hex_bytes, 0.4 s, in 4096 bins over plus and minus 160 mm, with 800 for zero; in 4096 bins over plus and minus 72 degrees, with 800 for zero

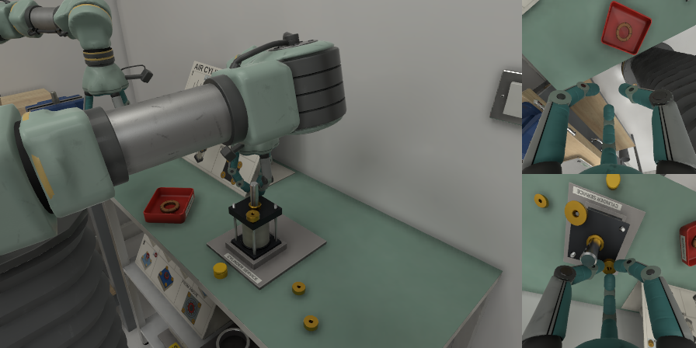R -21 424 681, 0 100 0, -49 0 87, 16, tips 0 -16 147, 15 8 146, -12 8 146. L -347 347 823, 0 100 -1, 70 0 -71, 34, tips 0 25 146, 21 -13 147, -22 -13 147. Base. Camera 566, -1 50 86, 100 3 0

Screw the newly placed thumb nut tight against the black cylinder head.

7FE8037A57FD7FC527DFD8008008008008008007E9800801805801802800800800C26800800800800800800800800800800800800
